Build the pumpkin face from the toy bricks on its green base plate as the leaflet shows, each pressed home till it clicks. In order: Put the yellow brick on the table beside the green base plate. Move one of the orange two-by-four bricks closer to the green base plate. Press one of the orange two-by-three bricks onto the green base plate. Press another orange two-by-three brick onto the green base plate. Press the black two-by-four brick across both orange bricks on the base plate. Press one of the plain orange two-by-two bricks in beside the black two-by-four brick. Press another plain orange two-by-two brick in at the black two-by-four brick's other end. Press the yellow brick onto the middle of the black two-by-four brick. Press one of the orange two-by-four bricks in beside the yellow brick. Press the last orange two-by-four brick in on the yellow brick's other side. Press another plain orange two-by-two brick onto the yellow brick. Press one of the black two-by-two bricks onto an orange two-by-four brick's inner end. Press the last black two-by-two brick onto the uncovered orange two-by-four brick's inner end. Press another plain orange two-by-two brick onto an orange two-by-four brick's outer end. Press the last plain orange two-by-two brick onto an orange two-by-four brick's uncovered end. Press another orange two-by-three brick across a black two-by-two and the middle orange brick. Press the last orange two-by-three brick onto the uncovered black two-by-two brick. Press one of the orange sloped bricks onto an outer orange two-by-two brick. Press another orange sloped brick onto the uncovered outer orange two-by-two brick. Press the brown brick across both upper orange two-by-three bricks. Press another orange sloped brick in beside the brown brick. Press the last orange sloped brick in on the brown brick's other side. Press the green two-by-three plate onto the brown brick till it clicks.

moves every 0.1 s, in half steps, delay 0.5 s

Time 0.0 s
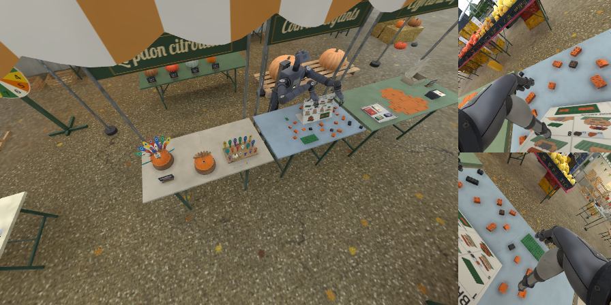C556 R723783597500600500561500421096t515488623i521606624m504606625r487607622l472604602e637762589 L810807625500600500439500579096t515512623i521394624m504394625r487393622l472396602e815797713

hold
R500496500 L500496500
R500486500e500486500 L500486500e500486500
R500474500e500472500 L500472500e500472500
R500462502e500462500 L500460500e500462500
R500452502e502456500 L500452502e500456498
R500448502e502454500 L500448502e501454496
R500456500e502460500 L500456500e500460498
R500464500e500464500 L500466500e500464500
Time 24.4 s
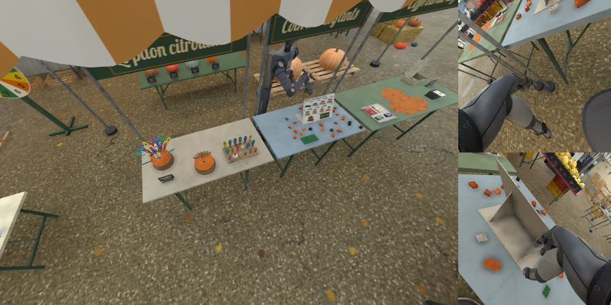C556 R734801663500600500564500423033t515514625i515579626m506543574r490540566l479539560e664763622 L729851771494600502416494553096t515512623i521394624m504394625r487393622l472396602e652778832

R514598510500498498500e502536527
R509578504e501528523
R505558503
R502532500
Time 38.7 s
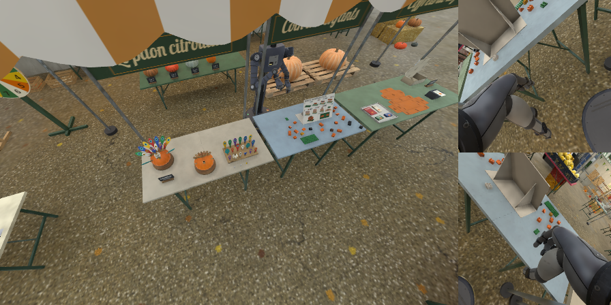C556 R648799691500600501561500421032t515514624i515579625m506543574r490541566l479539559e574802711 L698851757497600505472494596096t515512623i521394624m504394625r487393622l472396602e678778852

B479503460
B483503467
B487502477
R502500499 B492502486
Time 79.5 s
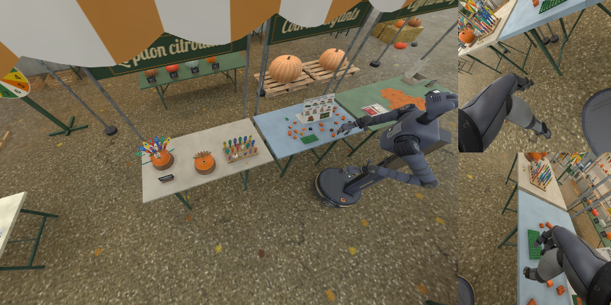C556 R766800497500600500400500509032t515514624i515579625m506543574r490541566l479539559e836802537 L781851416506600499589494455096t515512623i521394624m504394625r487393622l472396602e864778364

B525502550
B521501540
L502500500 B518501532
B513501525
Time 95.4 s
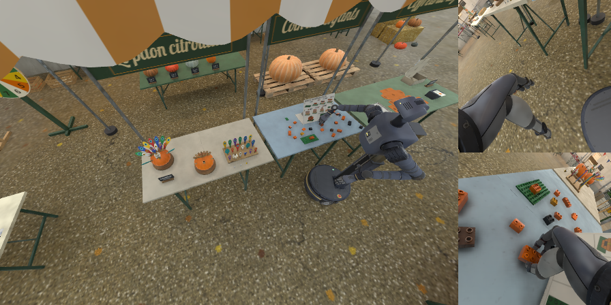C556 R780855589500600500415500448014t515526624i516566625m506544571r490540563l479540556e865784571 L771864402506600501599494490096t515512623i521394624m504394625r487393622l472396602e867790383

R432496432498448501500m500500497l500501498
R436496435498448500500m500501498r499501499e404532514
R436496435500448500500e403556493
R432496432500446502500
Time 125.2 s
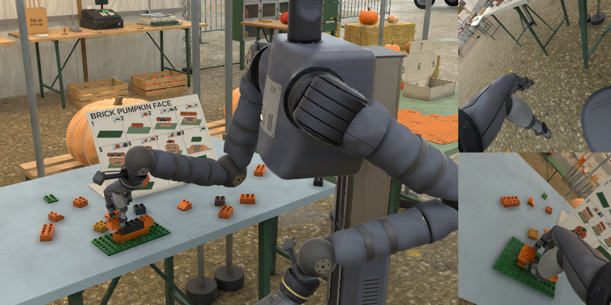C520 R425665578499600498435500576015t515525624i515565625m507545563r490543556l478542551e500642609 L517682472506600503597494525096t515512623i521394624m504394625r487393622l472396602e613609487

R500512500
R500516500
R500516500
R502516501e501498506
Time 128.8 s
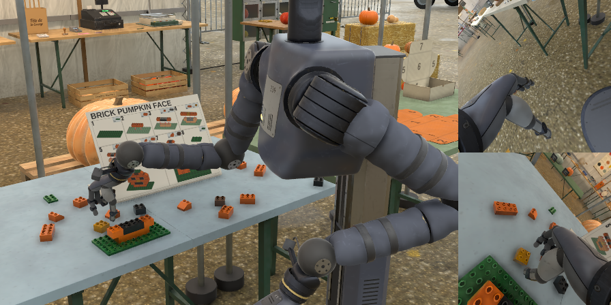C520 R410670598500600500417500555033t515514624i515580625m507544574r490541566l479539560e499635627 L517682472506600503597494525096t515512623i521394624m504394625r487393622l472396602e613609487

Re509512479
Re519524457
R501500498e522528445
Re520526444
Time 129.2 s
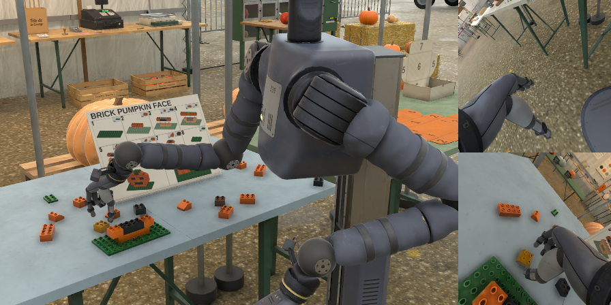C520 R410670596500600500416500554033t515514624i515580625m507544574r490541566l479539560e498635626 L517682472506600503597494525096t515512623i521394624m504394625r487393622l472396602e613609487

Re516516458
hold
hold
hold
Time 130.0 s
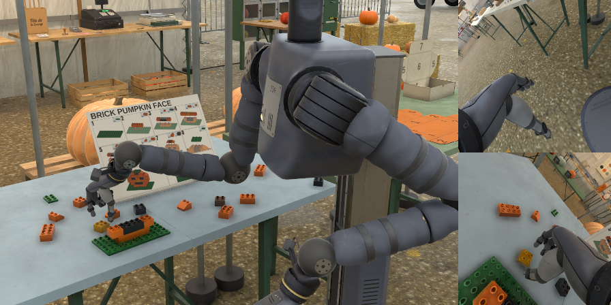C520 R410670596500600500416500554033t515514624i515580625m507544574r490541566l479539560e503641614 L517682472506600503597494525096t515512623i521394624m504394625r487393622l472396602e613609487

R500524500t500504500i500495500
R500516500t500503500i500495500
R500508500t500503500i500495500
Rt500503500i500495500
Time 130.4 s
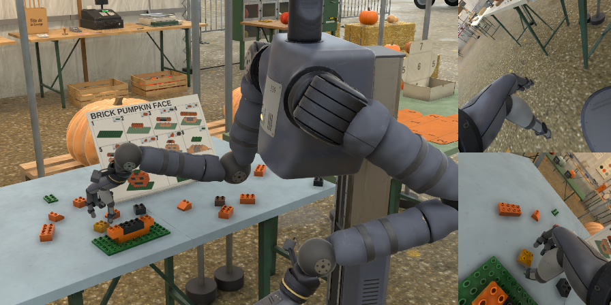C520 R410673596500600500416500554028t515517624i515576625m507544574r490541566l479539560e504641614 L517682472506600503597494525096t515512623i521394624m504394625r487393622l472396602e613609487

Rt500503500i500495500
Rt500504500i500495500
Rt500499500i500499500
Rt501512497i502487496m500500499r500500499l500500499
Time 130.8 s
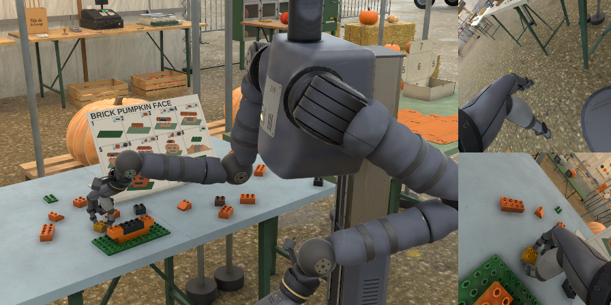C520 R410676596500600500416500554022t515521624i515571625m507544574r490541566l479539560e504642614 L517682472506600503597494525096t515512623i521394624m504394625r487393622l472396602e613609487

R501496498t502526492i504474490m500500497r500500497l501500497
R505472496500502500500t504536486i506466484
R514444493500508500500t504535487i506468485m500500497r500500497l501501497
R542432477500520500500t504535487i507467485m500500497r500500497l501500497
R570436463500532500500m500500497l500500498
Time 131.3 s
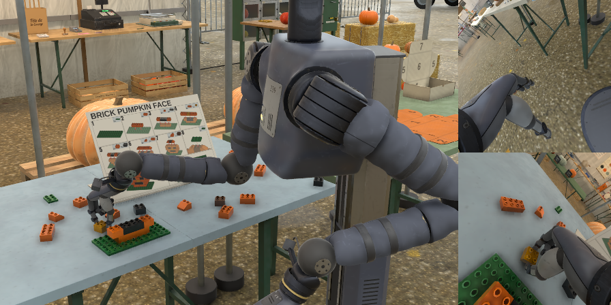C520 R410676596500600500416500554018t515523624i515567626m507544574r490541566l479539560e505642614 L517682472506600503597494525096t515512623i521394624m504394625r487393622l472396602e613609487

R582446456500534500500m500500497r500500497l500500498
R578456458501532498500
R564474465501522498500t504535486m500500497r500501497l500501498e517508471
R545492475501512498500
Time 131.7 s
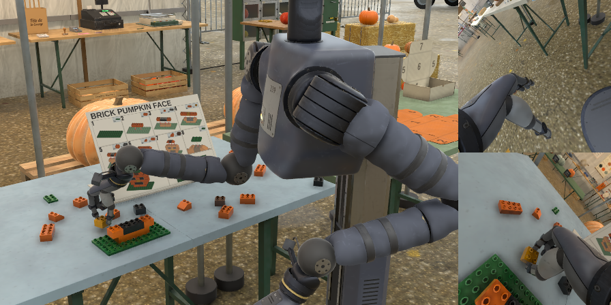C520 R411670596500600500417500556015t515525624i516565625m507544571r490540563l479539557e504642613 L517682472506600503597494525096t515512623i521394624m504394625r487393622l472396602e613609487

R525502488m500500497l500501498
Rm500501498r499501499
hold
hold
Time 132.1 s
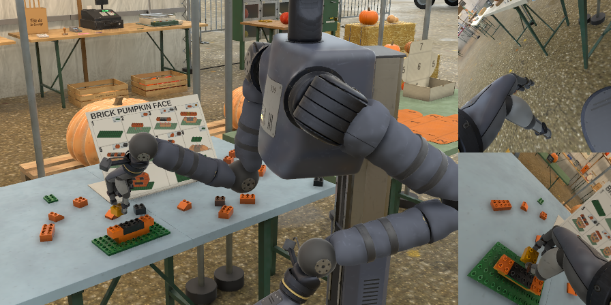C520 R428658586500600500433500574015t515525624i515565625m507544567r490540559l479540554e510645602 L517682472506600503597494525096t515512623i521394624m504394625r487393622l472396602e613609487

R502508501498500499500m500500499r500501499l500501499
R503518502497500501500
R503524502
R502524501
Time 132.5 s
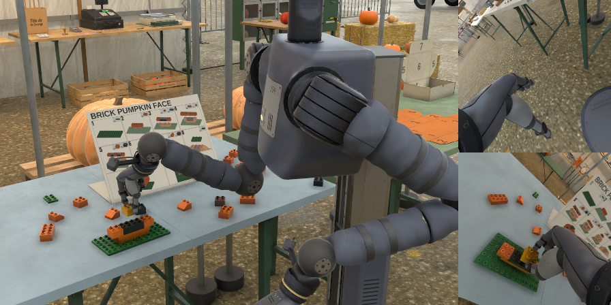C520 R433658584500600500436500576015t515525624i515565625m507545563r490542557l478541552e511645601 L517682472506600503597494525096t515512623i521394624m504394625r487393622l472396602e613609487

R500520500
R498516499
R498512499
R500510500
R500512500
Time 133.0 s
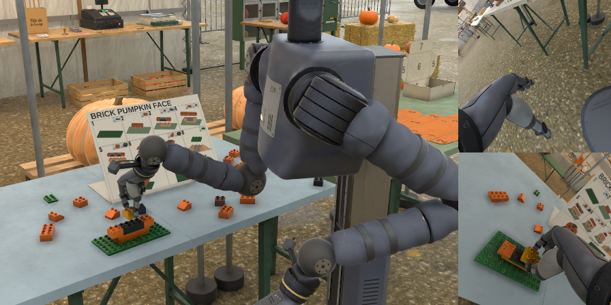C520 R433661584500600499436501576015t515525624i515565625m507545563r490543556l478542551e514645602 L517682472506600503597494525096t515512623i521394624m504394625r487393622l472396602e613609487

R500516500
R500518500
R500518500
hold
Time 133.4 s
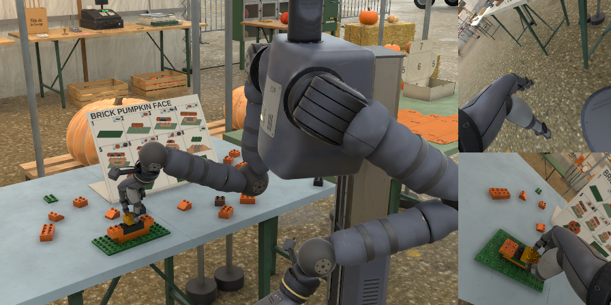C520 R433664584500600499436500576015t515525624i515565625m507545563r490543556l478542551e515646602 L517682472506600503597494525096t515512623i521394624m504394625r487393622l472396602e613609487

hold
R500510500
R500506500
R500506500
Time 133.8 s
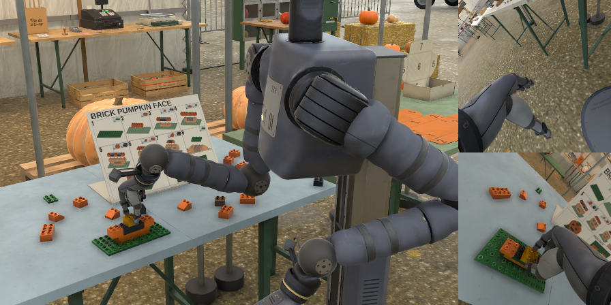C520 R433665584499600499436500576015t515525624i515565625m507545563r490543556l478542551e516646602 L517682472506600503597494525096t515512623i521394624m504394625r487393622l472396602e613609487

hold
hold
R500502500t502518495i503482494
R500500500t500499500i500499500
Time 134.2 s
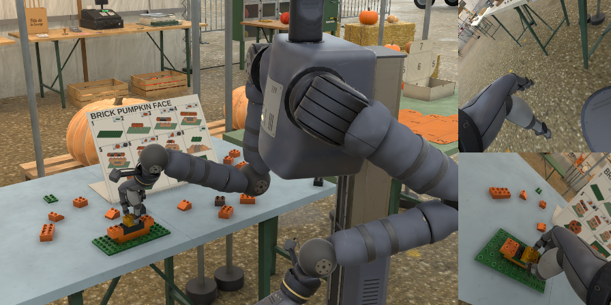C520 R433665584499600499436500577015t515526624i515565625m507545563r490543556l478542551e516646602 L517682472506600503597494525096t515512623i521394624m504394625r487393622l472396602e613609487

R500500500t500498500i500501500
R500494500t500498500i500502500
R497472501500496500500t500497500i500503500
R487452501500490500500t500494500i500508500m500499503r500499502l500499501
R451458501500472500500t500491500i500511500m500499507r500497503l501497503e451490523
R414480503500456500500t500494500m499499508r500498506l500499504e435484536
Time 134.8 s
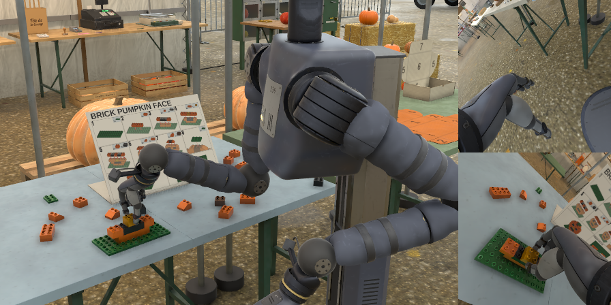C520 R433665584500600499436500576018t515523624i515567625m507545563r490543556l478542551e516646602 L517682472506600503597494525096t515512623i521394624m504394625r487393622l472396602e613609487

R396502505500448500500m499500506r500499504l501499503e436480542
R395516502500444500500m500500505r500500503l501500505
R398520502499442502500m500500503r500500502
R401520501499442502500m500500502r500500502l500500504
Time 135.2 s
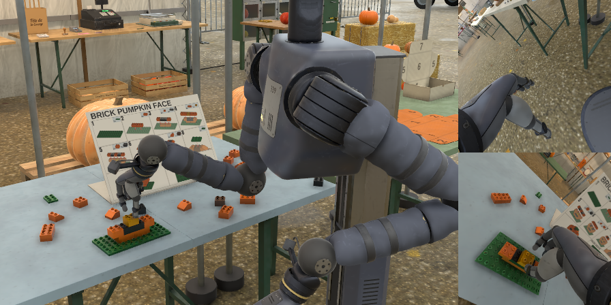C520 R429658584500600499428500570027t515517624i515575625m507544566r490541558l478540552e510645603 L517682472506600503597494525096t515512623i521394624m504394625r487393622l472396602e613609487

R400522503499442502500r500500502l500500502
R397524504501442503500r500500502
R397522504501448503500r500500502
R405522502499456502500
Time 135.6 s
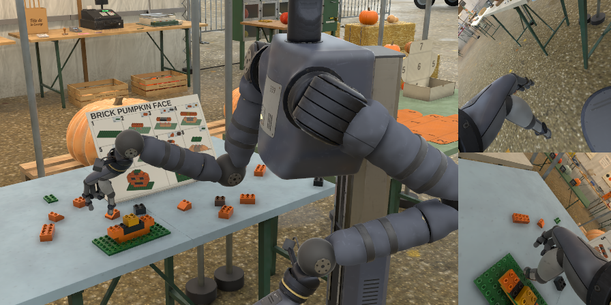C520 R410660585501600500409501541032t515514624i515579625m506543573r490540562l479539557e500641610 L517682472506600503597494525096t515512623i521394624m504394625r487393622l472396602e613609487

R427524502499470502500
R451528501499484502500
R476520501
hold
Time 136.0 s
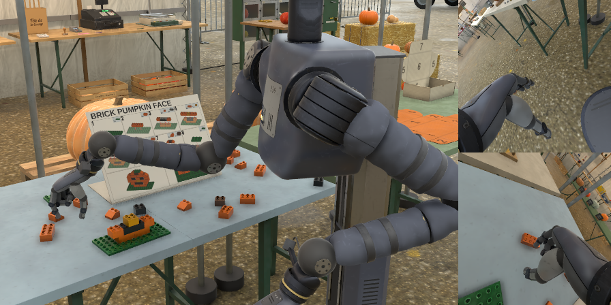C520 R386665585501600501400501497032t515514624i515579625m506543574r490540565l479539560e482632616 L517682472506600503597494525096t515512623i521394624m504394625r487393622l472396602e613609487

hold
hold
R500516500t500505500i500495500
R502530501
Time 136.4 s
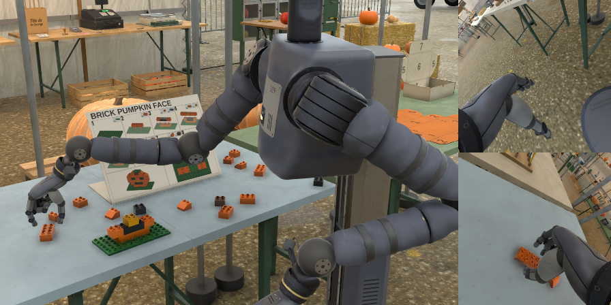C520 R374669585501600500402501482032t515514624i515579625m506543574r490540566l479539560e474626614 L517682472506600503597494525096t515512623i521394624m504394625r487393622l472396602e613609487

R502532501t500505500i500495500
R499524502t500504500i500495500
R500516500i500495500
Rt500503500i500495500
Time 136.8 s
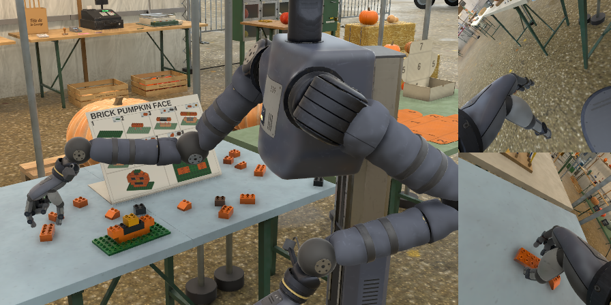C520 R374670585500600500402500482031t515515624i515578625m506543574r490540566l479539560e474626614 L517682472506600503597494525096t515512623i521394624m504394625r487393622l472396602e613609487

R500502500t500503500i500495500
Rt500503500i500495500
Rt500503500i500495500
Rt500499500i500499500
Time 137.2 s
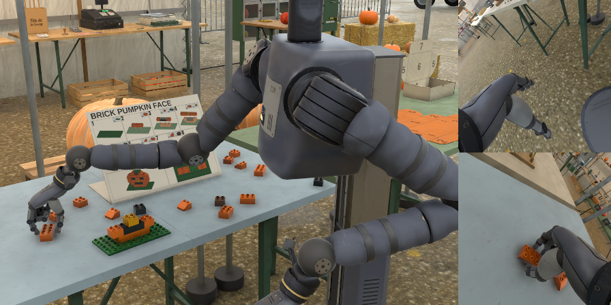C520 R374676586500600500402500482023t515520624i515573625m506543574r490540566l479539560e474627613 L517682472506600503597494525096t515512623i521394624m504394625r487393622l472396602e613609487

Rt501512497i502487496m500500499r500500499l500500499
R500496500t502526492i504475490m500500497r500500497l500500497
R504474501500502500500t504536487i506467485l501500497
R513450502500506500500m500500497r500500497
R543446504500520500500t504535486i506467485m500500497r500500497l501501498
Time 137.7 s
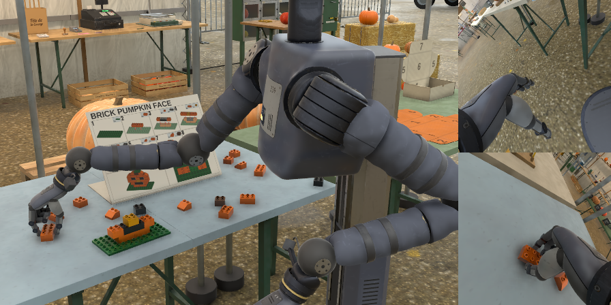C520 R374676586500600500402500482018t515523624i515567626m506543574r490540566l479539560e474627613 L517682472506600503597494525096t515512623i521394624m504394625r487393622l472396602e613609487

R575452506500534500500m500500497l500500498
R597464506500544500500m500500497r500500497l500500498
R604470506501550498500t503534487m500500497l500500498
R605476505501552498500m500500497r500501497l500501498
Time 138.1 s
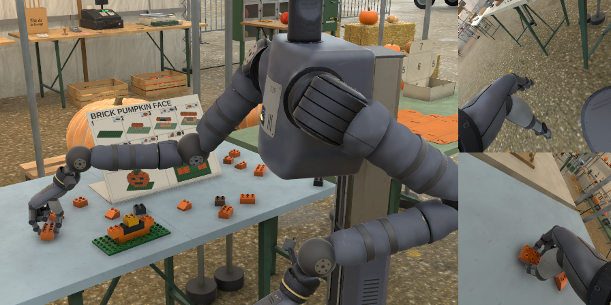C520 R375673586500600500401500483014t515525624i515565625m506543571r490540563l479539557e475627614 L517682472506600503597494525096t515512623i521394624m504394625r487393622l472396602e613609487

R602478505501552498500
R601478507501552498500t504534486m500501497l500501498
R601478507501552498500
R602478505501552498500t505534486r500501499e552520477
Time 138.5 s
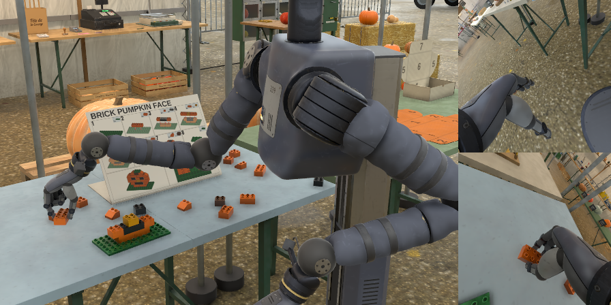C520 R391663587499600500400499509014t515526624i516566625m506544567r490540560l479540554e489635616 L517682472506600503597494525096t515512623i521394624m504394625r487393622l472396602e613609487

R602482505499550497500
R597490506499542497500
R585500506501534498500r499501499l500501499
R564510504501520498500
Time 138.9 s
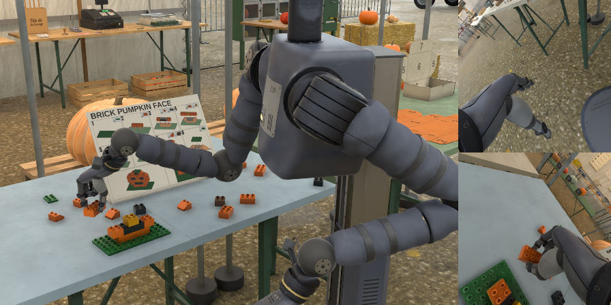C520 R409659588499600500409499541014t514526624i516566625m506544564r490541558l478541552e499640613 L517682472506600503597494525096t515512623i521394624m504394625r487393622l472396602e613609487

R544518503501510498500
R523514501
hold
hold
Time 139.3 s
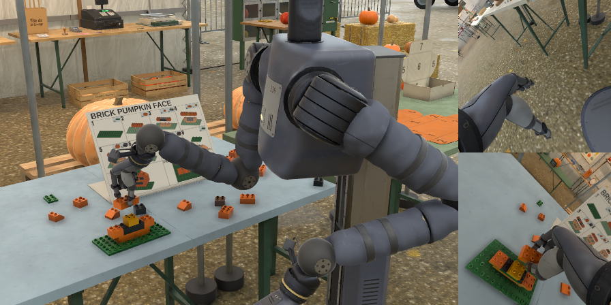C520 R433655590499600500430500572014t515526624i516566625m506545563r490541557l478541551e514645608 L517682472506600503597494525096t515512623i521394624m504394625r487393622l472396602e613609487

hold
R500510500501506498500t506534486r500501500
R503520499502512497500
R501526498
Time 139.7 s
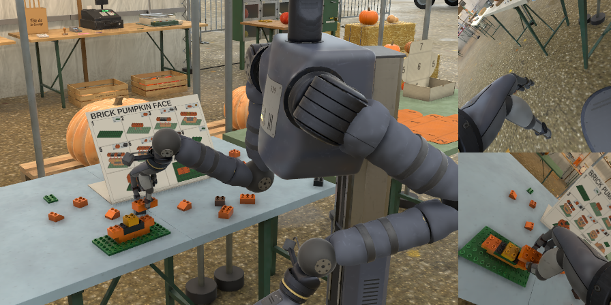C520 R441657591499600500435499576014t515526624i516566625m506545563r490542556l478542551e520645608 L517682472506600503597494525096t515512623i521394624m504394625r487393622l472396602e613609487

R498526499
R500520500
R500514500e503500507
R498510499
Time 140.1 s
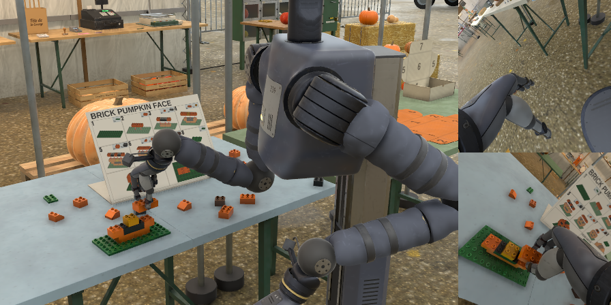C520 R441659591500600501438500578014t516526624i516566625m506545563r490543556l478542551e520645606 L517682472506600503597494525096t515512623i521394624m504394625r487393622l472396602e613609487

R498510499
R500516500
R502524501
R502528501
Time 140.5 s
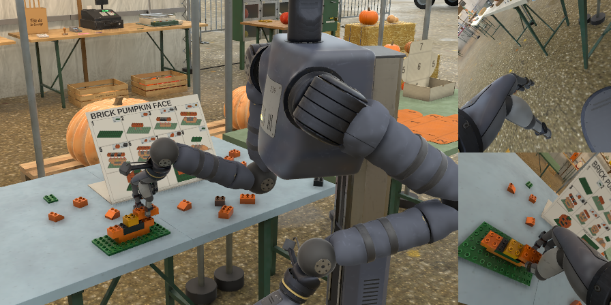C520 R441663590501600501440500580014t516526624i516566625m506545563r490543556l478542551e521645606 L517682472506600503597494525096t515512623i521394624m504394625r487393622l472396602e613609487

R502528501
R502526501t503533487
R502524501
R502516501
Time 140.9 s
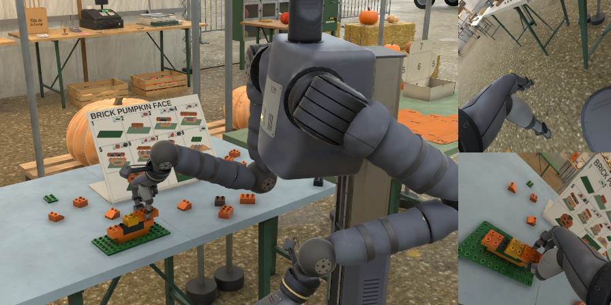C520 R441665590501600501439499580014t516526624i516566625m506545563r490543556l478542551e521645607 L517682472506600503597494525096t515512623i521394624m504394625r487393622l472396602e613609487

R502508501
R502506501
hold
hold
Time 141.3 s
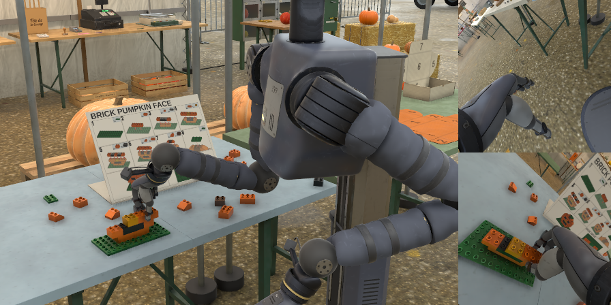C520 R440666590499600501440499580014t515526623i516566625m506545563r490543556l478542551e522645607 L517682472505600503597494525096t515512623i521394624m504394625r487393622l472396602e613609487

R502504501t503526492i504473490
R502500501t501509498i501490498
R500500500t499499500i497501500
R499494502t500498500i492503500
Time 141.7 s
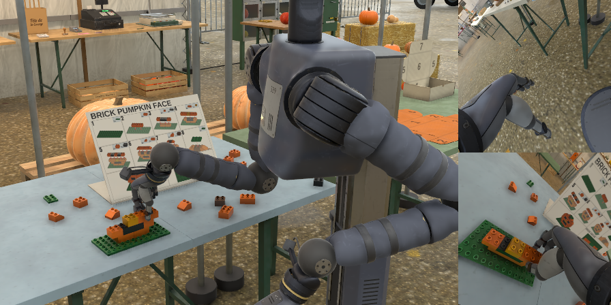C520 R440666590501600501440499580014t515526624i516566625m506545563r490543556l478542551e522646607 L517682472506600503597494525096t515512623i521394624m504394625r487393622l472396602e613609487

R501474503t502498500i498504500
R501452513500498500500t501497500i499504500
R500454550500494500500t501490500i499511500m500499505r500498504l500498503e492492538
R500470594500490500500t500491500m500498507r500499504l500499503e513484571
